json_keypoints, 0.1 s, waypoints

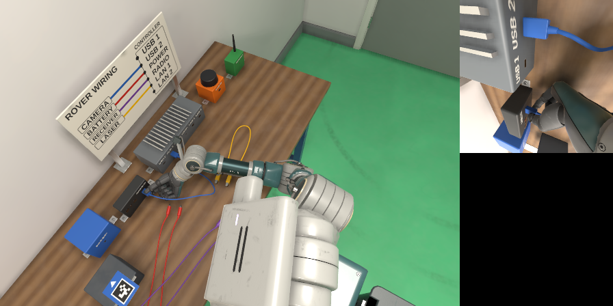R 579 -62 866, 55 83 -6, 3 -9 -100, 1, tips 17 35 125, 16 58 127, 7 45 63, -10 43 56, -22 42 51. Base. Camera 66 54 1804, 32 -35 -88, -85 -52 -11
{"arm": {"points": [512.7, -162.5, 873.6, 578.2, -61.5, 876.6, 578.8, -63.4, 855.8], "thumb": [17.4, 35.4, 124.8], "index": [15.6, 58.0, 126.9], "middle": [6.7, 44.8, 62.9], "ring": [-10.5, 42.9, 56.2], "little": [-21.8, 41.6, 51.1]}, "base": [0.0, 0.0, 0.000]}

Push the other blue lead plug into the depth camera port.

{"arm": {"points": [512.6, -162.6, 872.4, 577.9, -61.4, 876.6, 578.6, -63.3, 854.9], "thumb": [17.5, 33.9, 124.7], "index": [15.9, 58.0, 126.7], "middle": [6.7, 44.5, 63.0], "ring": [-10.6, 42.6, 56.2], "little": [-21.3, 41.2, 51.4]}, "base": [-0.3, 0.0, 0.000]}
